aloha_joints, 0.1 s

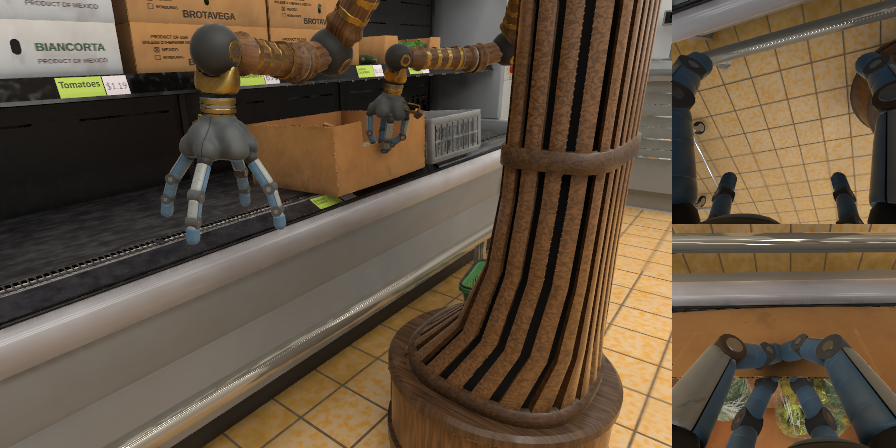R joints 63 46 -121 121 26 -88 25, 489 -127 787, 22 -1 -98, 70 70 15, 3, tips 0 -12 175, 11 -5 174, -1 11 179, -11 2 179. L joints -13 45 111 116 -37 -93 11, 293 625 798, 6 5 -100, 51 -86 -1, 195, tips 0 110 179, 110 0 179, 0 -110 179, -110 0 179. Torso joints 429. Camera -405 1072 1052, 64 -69 -33, -74 -67 -3
[-0.223, 0.786, 1.939, 2.020, -0.646, -1.620, 0.197, 1.00, 0.000, 0.110, 0.179, 0.110, 0.000, 0.179, 0.000, -0.110, 0.179, -0.110, 0.000, 0.179, 1.107, 0.810, -2.107, 2.105, 0.460, -1.527, 0.435, 0.02, 0.000, -0.012, 0.175, 0.011, -0.005, 0.174, -0.001, 0.011, 0.179, -0.011, 0.002, 0.179, 0.429]

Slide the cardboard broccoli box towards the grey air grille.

[-0.223, 0.787, 1.938, 2.020, -0.647, -1.621, 0.198, 1.00, 0.000, 0.110, 0.179, 0.110, 0.000, 0.179, 0.000, -0.110, 0.179, -0.110, 0.000, 0.179, 1.107, 0.809, -2.116, 2.095, 0.451, -1.519, 0.436, 0.02, 0.000, -0.015, 0.175, 0.014, -0.004, 0.175, -0.001, 0.013, 0.179, -0.013, 0.002, 0.179, 0.428]
